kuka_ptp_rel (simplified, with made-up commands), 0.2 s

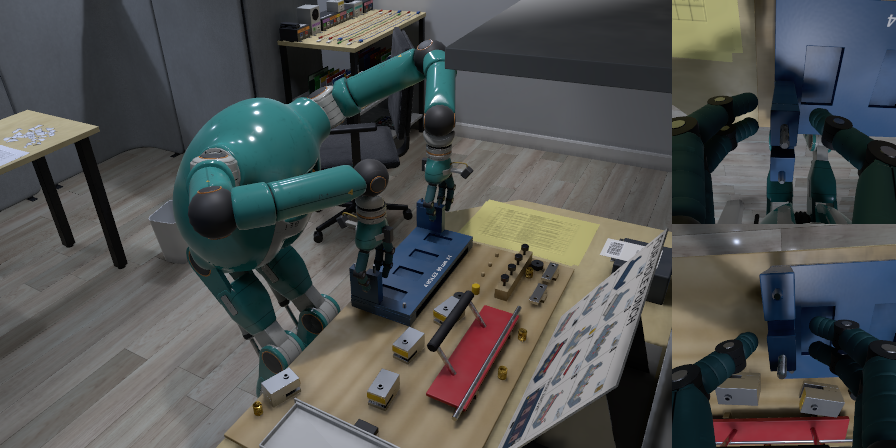R joints 121 76 -81 107 105 -89 -32, 496 -219 103, -1 -1 -100, 0 100 -1, 42, tips 0 -30 146, 12 29 147, -12 29 147. L joints 139 58 -101 102 -67 76 -24, 498 98 102, 0 0 -100, -1 -100 0, 42, tips 0 30 145, 12 -29 146, -12 -29 146. Torso joints 373. Base. Camera 1028 -1084 852, -50 70 -52, 84 54 -7

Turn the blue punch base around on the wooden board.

R: GRIP(32.0)
R: SET_thumb({thumb_x 0.0, thumb_y 5.1, thumb_z -0.1})
R: SET_index({index_x 0.0, index_y -5.4, index_z -0.1})
R: SET_middle({middle_x 0.0, middle_y -5.4, middle_z -0.1})
L: GRIP(33.0)
L: SET_thumb({thumb_x 0.0, thumb_y -5.2, thumb_z -0.3})
L: SET_index({index_x 0.0, index_y 4.8, index_z -0.3})
L: SET_middle({middle_x 0.0, middle_y 4.8, middle_z -0.3})
